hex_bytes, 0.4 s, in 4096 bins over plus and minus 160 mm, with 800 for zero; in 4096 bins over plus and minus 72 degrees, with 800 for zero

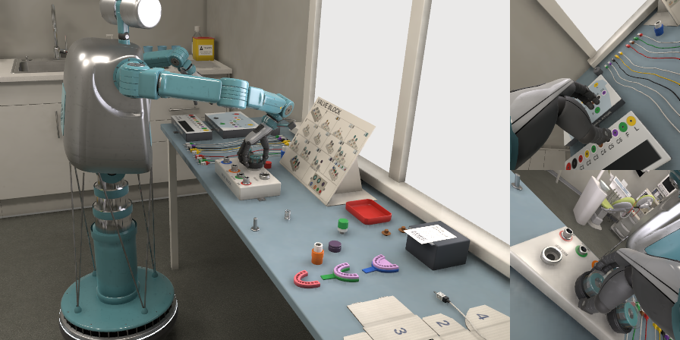R 21 640 1745, 0 100 0, -91 0 -41, 52, tips 15 13 124, 24 80 125, 6 81 125. L -209 551 2252, 0 100 0, -93 0 -37, 54, tips 15 -12 124, 24 -81 125, 6 -81 125. Base. Camera 716, 1 36 93, 100 -3 0

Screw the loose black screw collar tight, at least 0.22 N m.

80A7FD80F802808CE59D580080D7FC7FE7E17FC7FC7E97FB800800800800800800704800800800800800800800800800800800800
